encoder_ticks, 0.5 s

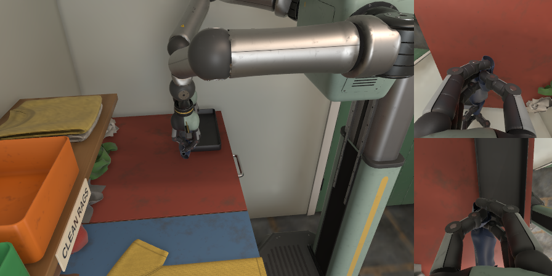R joints 102 32 -128 104 -72 -2 -20, 489 -281 922, -2 -28 -96, -100 1 2, 0, tips 0 -1 141, 23 -4 142, 0 15 148, -23 -3 143. L joints 92 4 -112 88 -57 4 -4, 494 -85 921, 0 -20 -98, 100 4 -1, 0, tips 0 2 142, 23 3 142, 0 -13 148, -23 -2 144. Torso joints 816. Base. Camera 477 799 1511, -5 -84 -54, -100 8 -3
3207,2413,587,3230,1226,2022,1818,0,0,-1,141,23,-4,142,0,15,148,-23,-3,143,3092,2095,774,3044,1402,2091,2006,0,0,2,142,23,3,142,0,-13,148,-23,-2,144,816,0,0,2048

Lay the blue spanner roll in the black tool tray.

3206,2425,564,3230,1211,2003,1806,0,0,10,134,23,-4,142,0,-4,141,-23,-3,142,3077,2072,779,3027,1429,2085,2013,0,0,-10,135,23,4,141,0,4,142,-23,3,142,821,0,0,2048
